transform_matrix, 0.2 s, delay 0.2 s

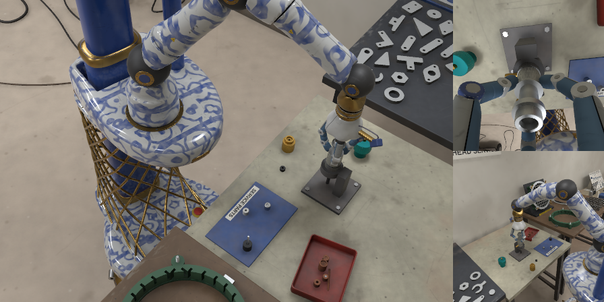R 484 276 151, -1 0 -100, -36 -93 0, 31, tips 0 -24 146, 21 12 146, -20 11 146. Base. Camera 983 -476 1213, -49 39 -78, 60 80 2
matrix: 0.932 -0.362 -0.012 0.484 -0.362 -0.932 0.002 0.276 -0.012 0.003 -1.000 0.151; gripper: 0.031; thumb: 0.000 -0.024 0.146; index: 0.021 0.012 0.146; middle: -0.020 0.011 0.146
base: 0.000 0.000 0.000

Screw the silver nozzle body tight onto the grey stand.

matrix: 0.958 -0.286 -0.013 0.485 -0.286 -0.958 0.001 0.276 -0.012 0.003 -1.000 0.150; gripper: 0.037; thumb: 0.000 -0.026 0.146; index: 0.024 0.014 0.146; middle: -0.022 0.013 0.147
